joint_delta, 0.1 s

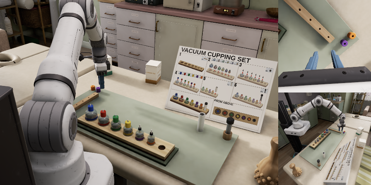R joints -10 56 72 0 52 73, 716 114 94, -1 0 -100, 89 46 -1, 37. Torso joints 518. Base. Camera -394 -309 698, 86 18 -48, 21 -98 1

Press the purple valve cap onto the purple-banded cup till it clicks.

R482587345502561576500 B500500500
